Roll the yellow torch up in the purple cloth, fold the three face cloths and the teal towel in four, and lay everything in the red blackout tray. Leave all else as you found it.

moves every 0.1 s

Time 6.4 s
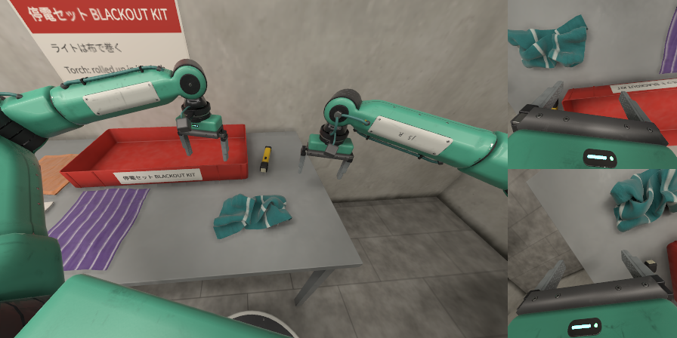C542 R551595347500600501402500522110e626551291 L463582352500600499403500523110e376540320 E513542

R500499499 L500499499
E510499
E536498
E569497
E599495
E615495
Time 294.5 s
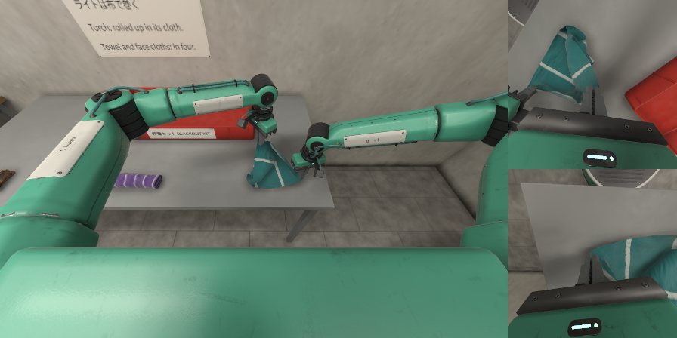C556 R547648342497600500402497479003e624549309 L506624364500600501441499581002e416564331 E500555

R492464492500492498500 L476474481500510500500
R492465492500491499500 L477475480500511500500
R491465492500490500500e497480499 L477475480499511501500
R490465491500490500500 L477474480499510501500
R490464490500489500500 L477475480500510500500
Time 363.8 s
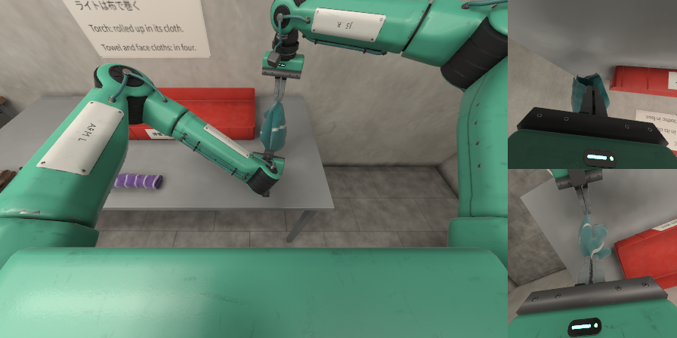C556 R519583376500600499403500524003e595527322 L514628354520552583403497525002e427552333 E500555

R498509487499508500500 L485503475492512503500
R498510486499508500500 L483503476492512503500
R497510486499508500500 L481502477491512503500e469482493
R498510486500508500500 L480501477491512504500
R498510485500509501500 L479500477491513504500
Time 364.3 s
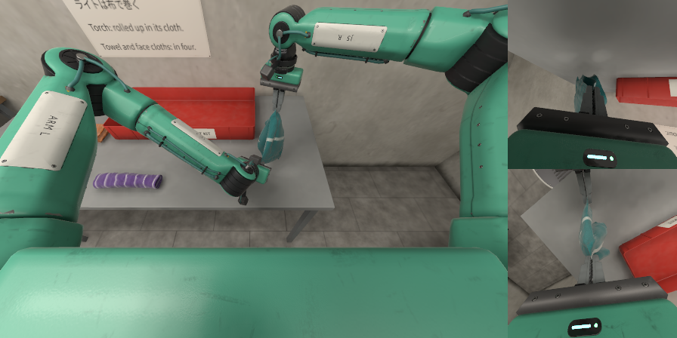C556 R518589370499600498408500538003e598528322 L505629342533566568412497546002e412544330 E500555

R498510484499509501500 L478499479491513505500
R498511484499509500500 L477499481491513505500
R498512485499509500500e502501499 L476499483491513506500e470478484
R498512485500509501500 L475498485492514506500e468481482
R498511484500509501500 L476497487492514507500e470482482
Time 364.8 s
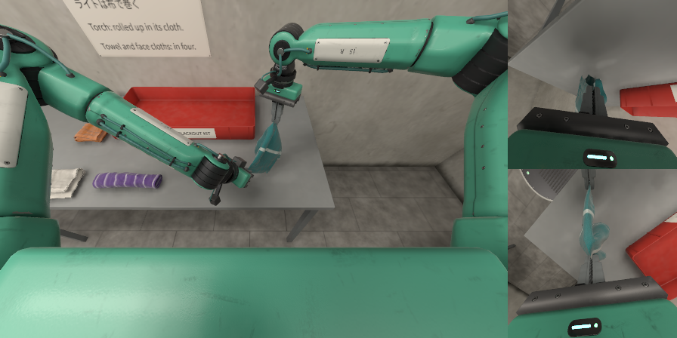C556 R517594363498600498414500551003e601528321 L494628333540577550424498565002e396533322 E500555

R498511484499510500500 L476497488492513507500e474481482
R498512484499510500500 L477497490493513507500e482478483
R498512485500509501500 L477496492493514508500e487473483
R499512485500509501500 L477495494494514509500e494470485
R499512484500509501500 L479494496494513509500e500469487
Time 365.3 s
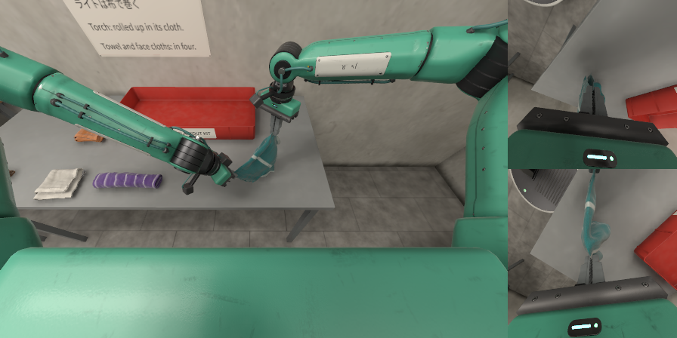C556 R516601355496600498425499567003e603530320 L481627328539588527444499583002e386521313 E500555

R498511484500509500500 L480494498495513509500e505470489
R498511485499509501500 L481494500495513509500e506475490
R499511486499509501500 L482494501496513509500e502484492
R499511486500508501500 L485494502496512509500e496495495
R498510486500508500500 L486494503496512509500e491505497
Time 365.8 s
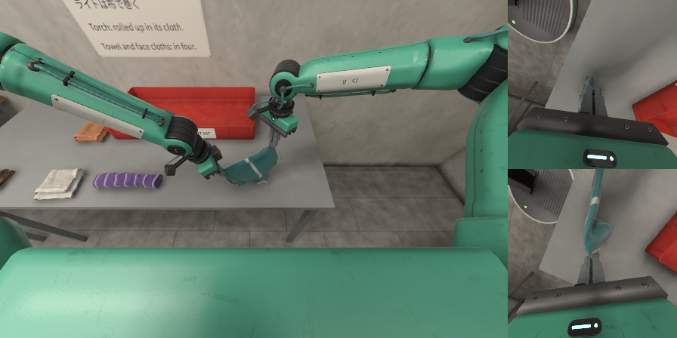C556 R515608348494600498437498578003e604531320 L471623329529595512465499594002e385511308 E500555

R498510486500508500500 L488494503496512508500e489511499
R498510487500508501500 L489494504497512508500e490514501
R499509488500508501500 L491494505498511508500e492515503
R500509487500507500500 L493494505499511508500e495515504
R499509488500507500500 L494494505499510508500e497514505
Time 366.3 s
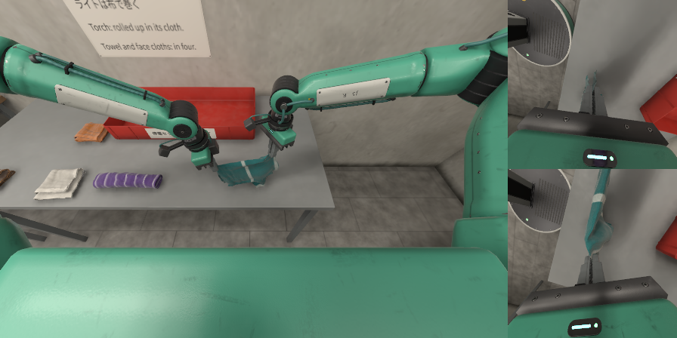C556 R514613342494600499448498586003e605532320 L465621332516599502485500599002e381517308 E500555

R499508488500507500500 L495494505499510507500e499514506
R499507489500506501500 L497494506500509507500e501513507
R499508491500505501500 L498496506500508506500e505508507
R500515500500504500500 L499506509500505504500
R500521509499502499500 L499518513499502502500
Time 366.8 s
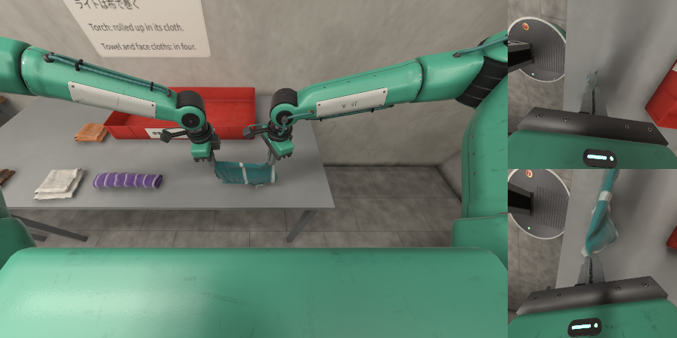C556 R514619338493600499457497590003e604535321 L464620336506600500500500600002e382522311 E500555

R499524515498500499500 L499525515498500500500
R499524516 L499525516498500500500
R499523516498500500500 L499523515498500500500
R500522515497500499500 L499522515498500500500e503530510
R500522515497500499500 L499522515497500500500
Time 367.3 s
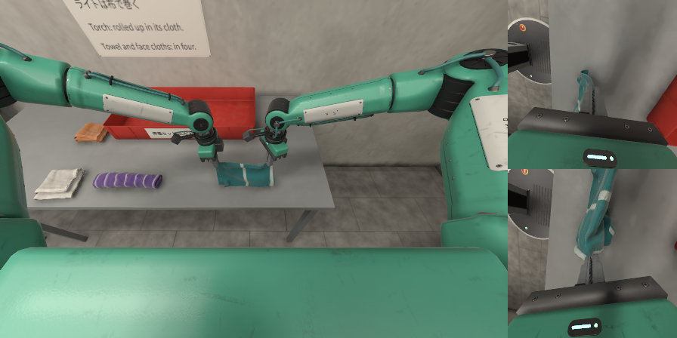C556 R513631345494600496458501591003e600544324 L463631343505600496500504600002e385533316 E500555

R499522516497500500500 L499523516496500500500
R499521517496500500500 L500522518496500500500
R500520518495500500500 L500521518495500500500
R500520518495500500500 L500520518495500500500
R499520518494500500500 L499520518495500500500
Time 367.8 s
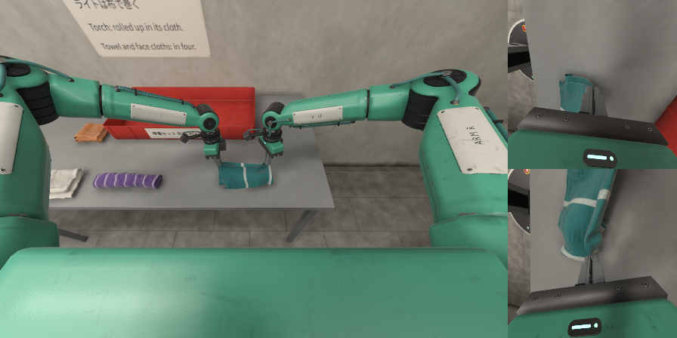C556 R513643356495599486457510590003e594553327 L463645354505599486500514599002e389544321 E500555

R499519518494500500500 L499520518495500500500
R499518517495500500500 L499519517495500500500
R500512510 L500511510
L500503503499500500500
hold
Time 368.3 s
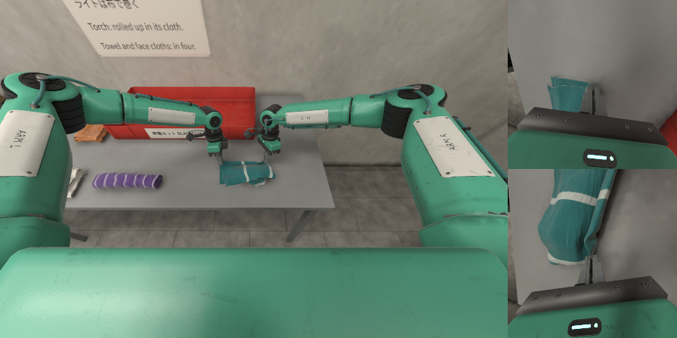C556 R512651362495598479457517589003e589561328 L463652360505598480500520598002e394552323 E500555

R500498499500500500500
hold
hold
hold
hold
R501498499
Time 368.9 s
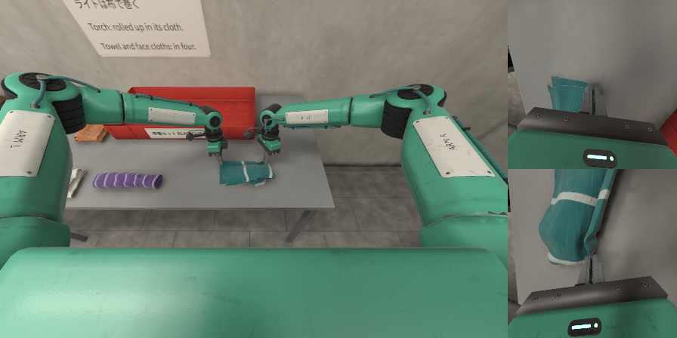C556 R512651363494598479457517589003e589561329 L462652361505598480500521598002e394552324 E500555

R502498499
hold
hold
hold
R500499506 L500499505e505500502
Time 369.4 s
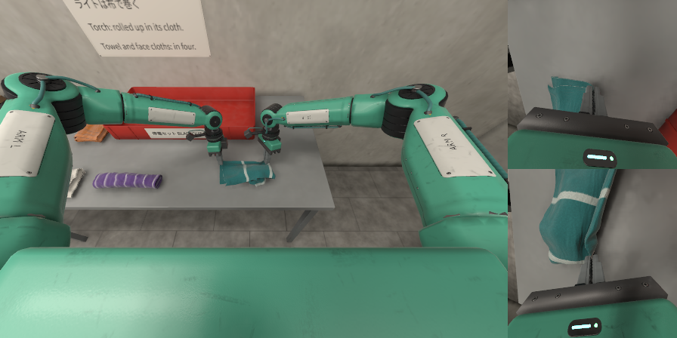C556 R513651363495598479457516589003e589561329 L462652361505598480500521598002e394552324 E500555

R500499512501500500500e491500502 L500498512501500500500e509501503
R500499515502500500500 L501498516e509503504
R500498515 L501498516502500500500e507504503
R500498515502500500500 L500498516e509504504
R500498514502500500500 L500498514502500500500
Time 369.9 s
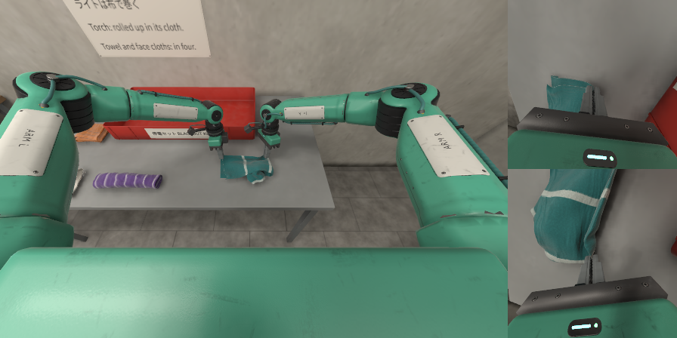C556 R513650371494598482457514589003e586560329 L462652369505598482500518598002e397552325 E500555

R500499509 L500499509
hold
L500499499
hold
hold
R501499499
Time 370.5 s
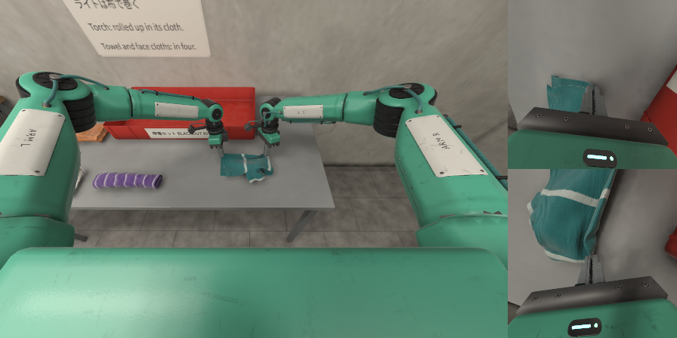C556 R513650373495598482457514589003e585561330 L462652371505598483500517598002e398553326 E500555

R501499499500500500540 L500499499500500500540
R501498499500500500540 L500498499500500500540
R500497499501500500539 L500497499500500500540
R500497499 L501497499500500500521
R500496499 L501496499
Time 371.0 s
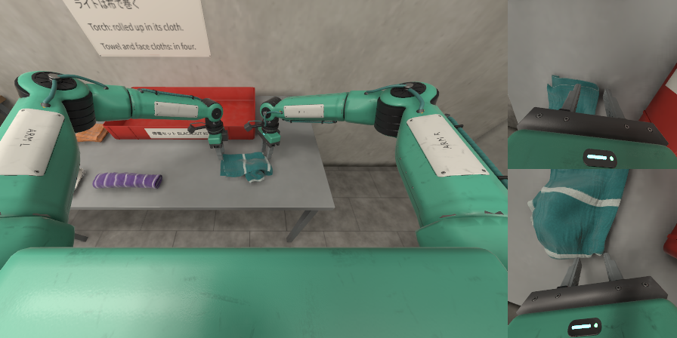C556 R513650373495598483457513589044e585560330 L463651371505598483500518598044e398553326 E500555

R500494499 L500494499
R500494498 L500494499
hold
hold
hold
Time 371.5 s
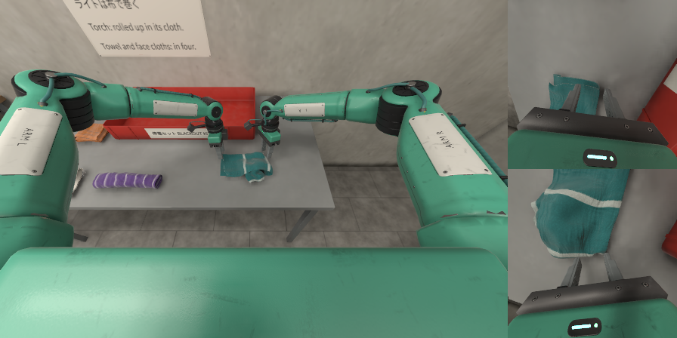C556 R513648373495598483457513589044e585559330 L462650371505598482500518598044e398552326 E500555

R501491499500500500495 L500489499500500500495
R500482499 L499478498
R496474496501497500497 L491470496502495501500
R491474491501493500500 L481471493503489503496e483477490
R485480488502488500500 L473478492503484503500
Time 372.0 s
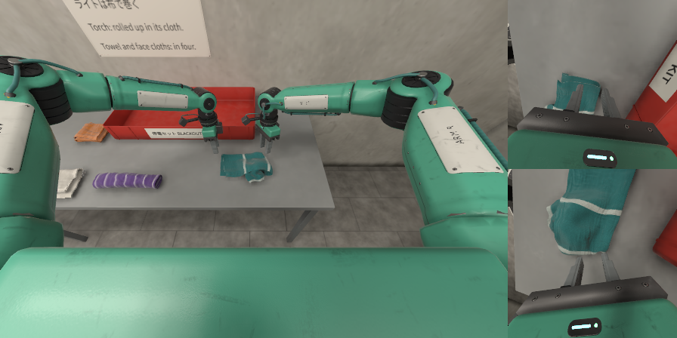C556 R510639371496599484451512586036e586554330 L457638370504599486489514598035e392545323 E500555

R482489486503486500500 L471486492503482503500
R481495485503485501500 L470491492503482504500
R481497485503485501500 L471491492504482504500
R482497485503486501500 L472492491503482504500
R482497485504486500500 L474492492503482503500e479500485
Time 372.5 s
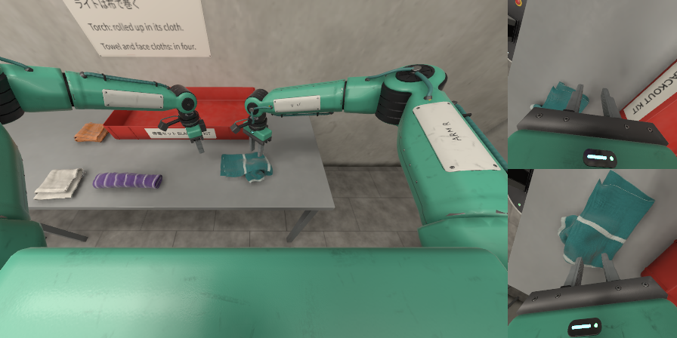C556 R500636363498599489430507571036e581552331 L442634366502600493457507590035e380538314 E500555

R481497485504485501500 L477493493502482503500e481502486
R481497485503485501500 L479494493502481502500
R480498485503485500500 L482495495502481502500
R480500485503485500500 L484496495502482501500
R478502484502485500500 L485497495501482501500
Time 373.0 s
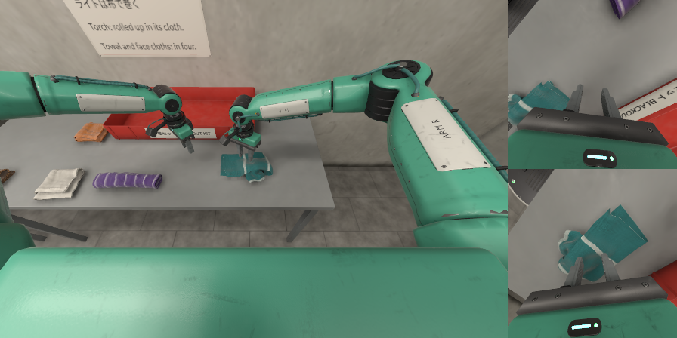C556 R489636356500600495413503549036e574550332 L432632363501600497429502571035e371537307 E500555

R476505484502485500500 L485497495501481501500
R473507484502486500500e473503502 L486496495501481501500e486510489
R473508485502486500500 L486496495502482500500e487510489
R474508486502486500500 L486497495501483500500
R477508486502488500500 L488497496501485501500
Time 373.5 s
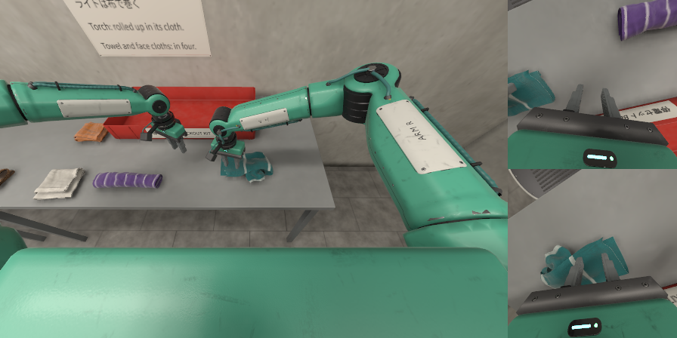C556 R476640349502600498403503525036e562552333 L424630362501600499410501544035e364539301 E500555

R482505489502491500500 L492497497501488501500
R488503492501493500500 L495498498501491500500
R494501496 L497498498
hold
hold
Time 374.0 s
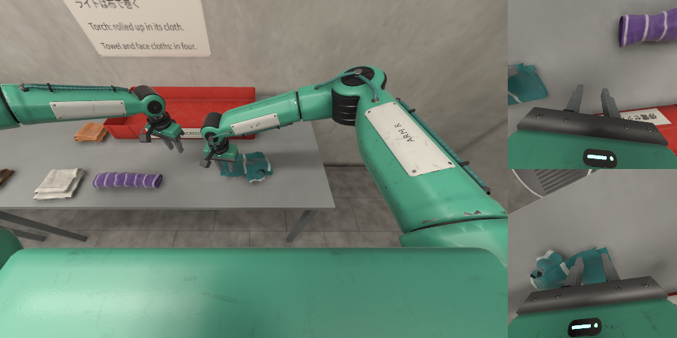C556 R471642346503600500402503517036e556554333 L422630361500600500406500534035e362539298 E500555

hold
hold
hold
L502498499
hold
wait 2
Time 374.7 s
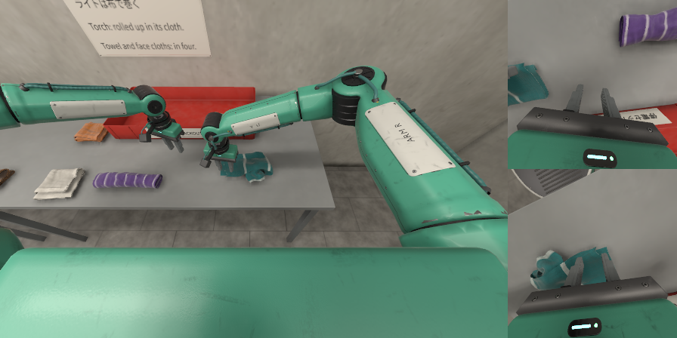C556 R471641346502600500402503518036e556554333 L422630361500600500406500534035e362539298 E500555

R501510499500493500500
R501520499500488501500
R501527498500487501500
R502526499500490501500
R501519498
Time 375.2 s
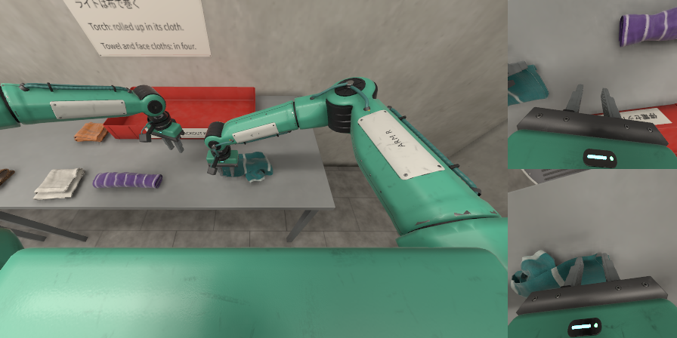C556 R471652346502600500400502501036e555560332 L422630361500600500406500534035e362539298 E500555

R501509499
R500504499
R501504499
hold
hold
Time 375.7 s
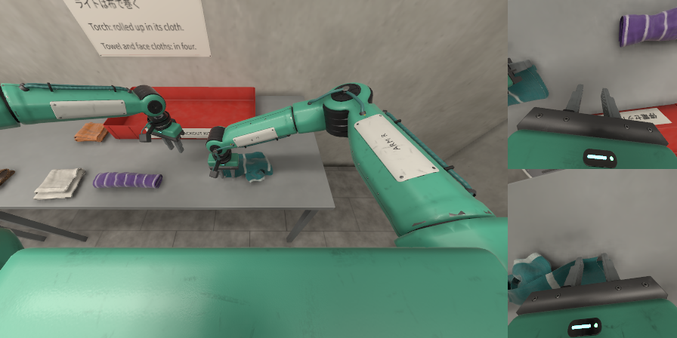C556 R471655346501600500400501500036e554562332 L422630361500600500406500534035e362539298 E500555

R501501499
hold
R501501499500500500497
hold
R501501499500500500497
hold
R501501499500500500497
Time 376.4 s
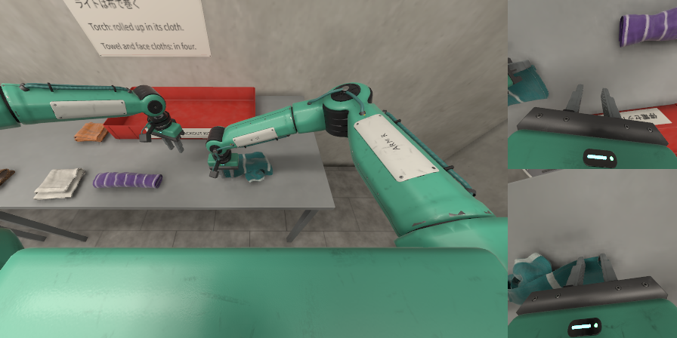C556 R471655346502600500400502500031e554562332 L422630361500600500406500534035e362539298 E500555

hold
R501501499500500500497
hold
R501501499500500500497
hold
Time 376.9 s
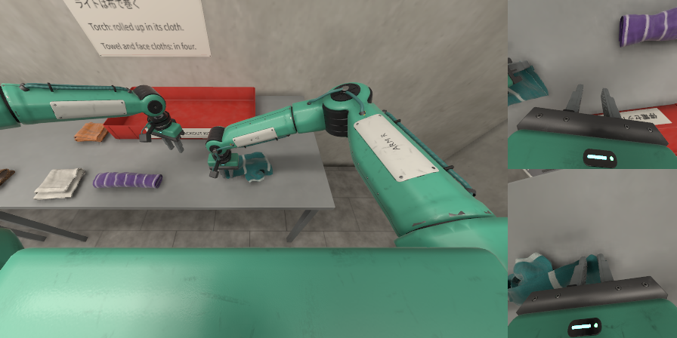C556 R471655346502600500400502500022e554562332 L422630361500600500406500534035e362539298 E500555

R501501498500500500497
hold
R501501499500500500497
hold
R501501499500500501497
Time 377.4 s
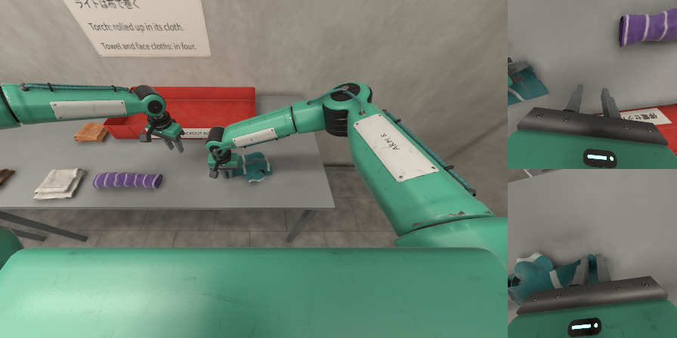C556 R471655346502600501400502500017e554562332 L422630361500600500406500534035e362539298 E500555

hold
R501501499499500500497
hold
R501501498500500500497
hold
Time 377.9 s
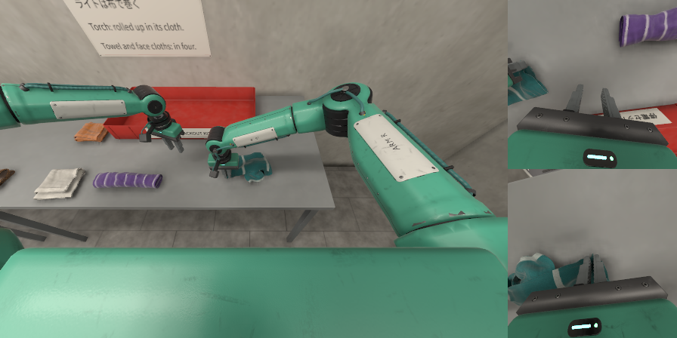C556 R471655346502600500400502500007e554562332 L422630361500600500406500534035e362539298 E500555

R501501499500500500497
hold
hold
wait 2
R501493499
R501484499
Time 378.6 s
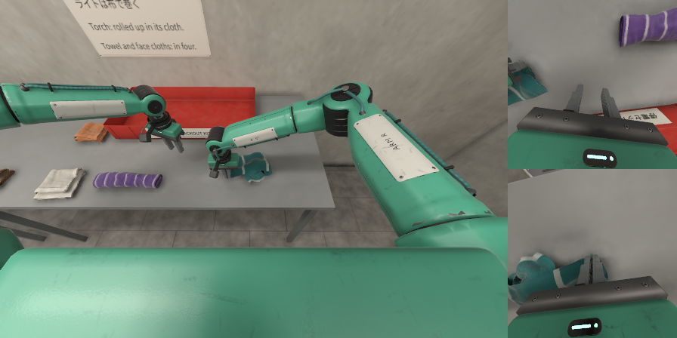C556 R471654346502600500400502500004e554562332 L422630361500600500406500534035e362539298 E500555

R504475504500498501500
R509471509500495501500
R515472514500492501500
R518477517500490501500
R521483520500489501500
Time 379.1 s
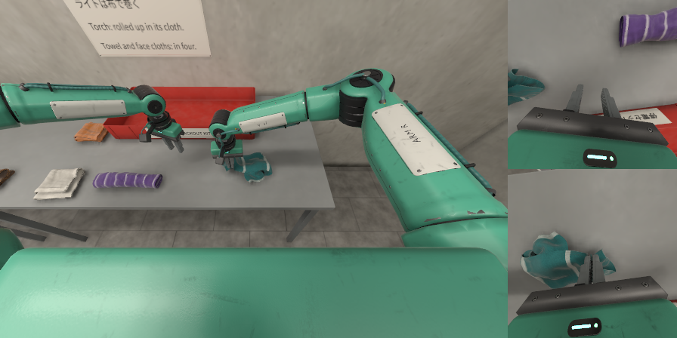C556 R476641352500600500401500489004e562554333 L422630361500600500406500534035e362539298 E500555

R524487521500488501500e517494500 L503500499500499500500
R526489522500487500500e519494499 L516503496500497500500
R526490522500487500500e517496499 L530506494500494500500
R526492522500487500500 L538508492500493501500
R527492522500487500500 L539509492500493500500
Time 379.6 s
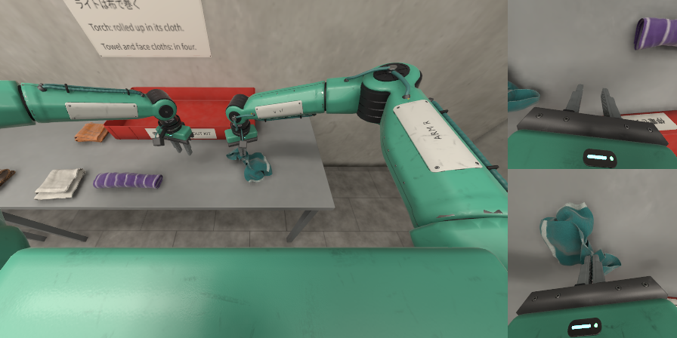C556 R488636364500600500406500467004e572552332 L432633359500600500404500528035e367540304 E500555

R526491521500487500500 L538509492500493500500e521502520
R525490521501487500500 L537509492500493500500e524502521
R523491520501488500500 L537508492500493500500e525503521
R521492518500490500500 L538508492501493500500e525504520
R517494514500492500500 L538508492501493500500e527505520
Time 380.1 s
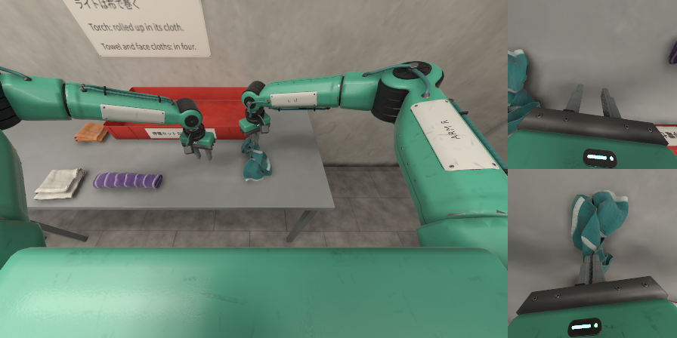C556 R501632375500600500415500447004e579551331 L451638355500600500401500515035e379541314 E500555

R512496509500494500500 L535508492500493500500e526506518
R507497504 L522505495e516505511
L508501498e506502504
R500499499
hold
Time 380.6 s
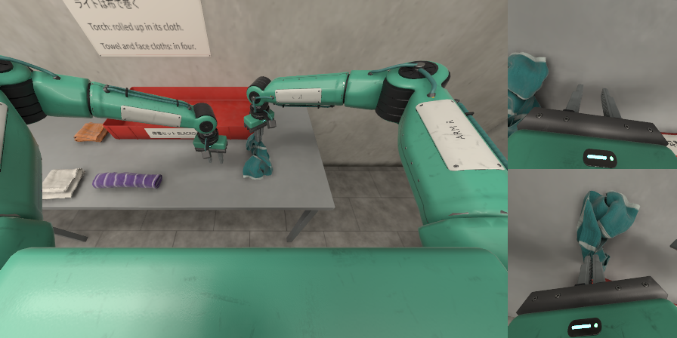C556 R504631377500600500418500443004e581550331 L460640353500600500400500509035e386541319 E500555

hold
L501499499
hold
R501500498
hold
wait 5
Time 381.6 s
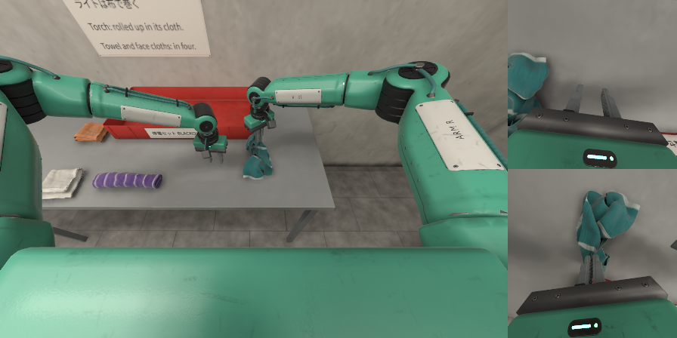C556 R504631377500600500418500443004e581550331 L460640353500600500400500509035e385541319 E500555

R502499500 L502499498500504500500
R503499500500499501500 L505499497500509500500
R505500500499499502500 L508499496500514500500
R506500500498500503500 L510498495500517500500
R506500501498500504500 L510498494500518500500
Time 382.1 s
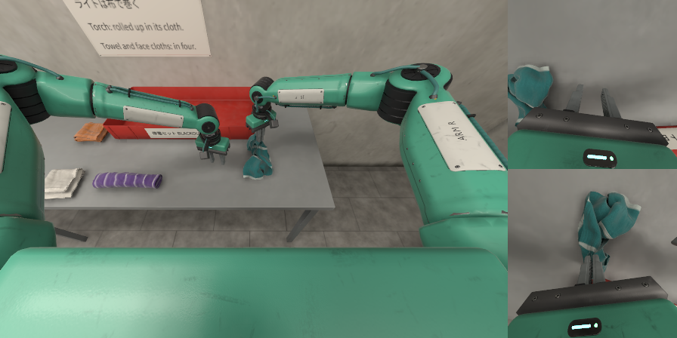C556 R505631378497600498418497442004e583551330 L463639352500600500404500527035e387542319 E500555

R506499501499500504500 L510499494500519500500
R506499500499500503500 L510499494500519500500e509500505
R505499500498500503500 L510499495500519500500e509498505
R506500500498500503500 L510498495501518500500
R506500500498500503500 L510499495501519500500
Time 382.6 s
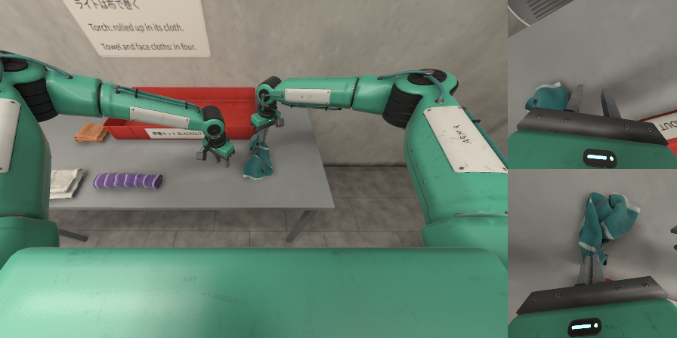C556 R508632379491599495419490443004e587554329 L468640350500600500418500558035e390542321 E500555

R506500500498500503500 L511500494500519500500
R506499501498500503500 L511500494500519500500
R506500501499500503500 L512500495500519500500
R506500501499500503500 L514501496501518500500
R506500500498500503500 L515502496501518500500e512503506
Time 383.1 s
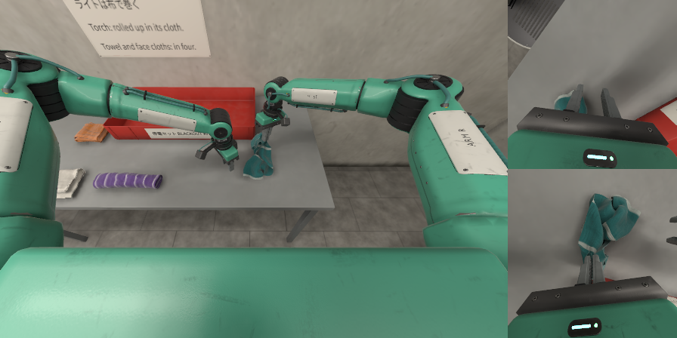C556 R511633380486599492419484443004e591556328 L474640348500600501443500582035e394543323 E500555

R506499500498500503500 L515502496501519499500e514501506
R505499500498500503500 L516502497501519499500
R505499501499500503500 L518503497502519499500
R505500500499500503500 L519504497502518499500
R506500500498500504500 L519504497501518499500
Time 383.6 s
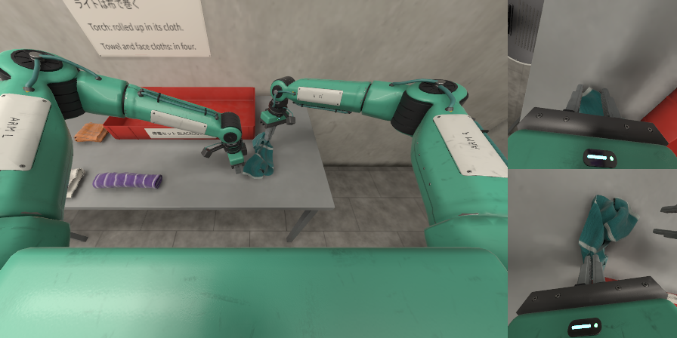C556 R514632380480597489420478444004e594558327 L483642346502600503474498596035e401544326 E500555

R506499500498500503500 L518504497501517499500
R505499500499500502500 L515504498501515499500
R503499500499500502500 L512503498501512499500
L508502498501509499500
R501499499 L504500499
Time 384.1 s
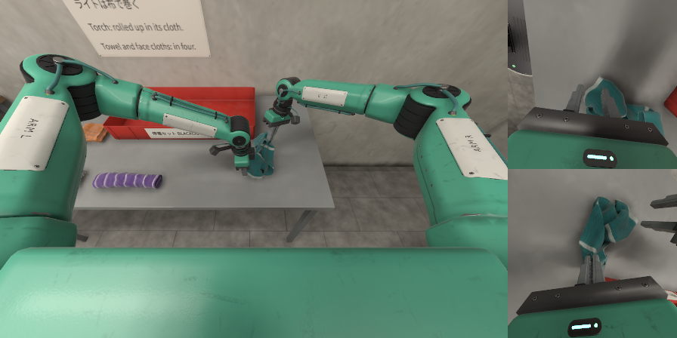C556 R516633381476596486422473444004e596559326 L490644346505600503498497600035e406546328 E500555

L501499499
hold
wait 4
R499498499 L499500499
hold
hold
